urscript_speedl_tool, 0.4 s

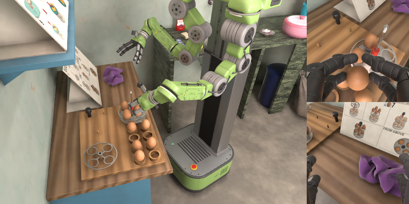R -162 721 1318, -57 55 -61, -73 0 69, 126, tips 18 -74 147, 18 74 147, -18 74 147, -18 -74 147. L -91 730 861, -58 68 45, 61 0 79, 5, tips 18 13 143, 18 -8 141, -18 -25 146, -18 26 146. Base. Camera 884, -1 63 77, 100 1 0

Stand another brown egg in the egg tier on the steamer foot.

speedl(in_tool([0.000, 0.001, 0.000, 0.00, 0.00, 0.00]), a=5) # right
rq_move(0) # right
set_thumb([0.000, 0.000, 0.000]) # right
set_index([0.000, 0.000, 0.000]) # right
set_middle([0.000, 0.000, 0.000]) # right
set_ring([0.000, 0.000, 0.000]) # right
speedl(in_tool([0.004, 0.117, 0.085, 0.40, 0.01, -0.34]), a=5) # left
rq_move(246) # left
set_thumb([0.000, 0.000, 0.000]) # left
set_index([0.000, 0.000, 0.000]) # left
set_middle([0.000, 0.000, 0.000]) # left
set_ring([0.000, 0.000, 0.000]) # left
set_base([0.000, 0.000, 0.000])
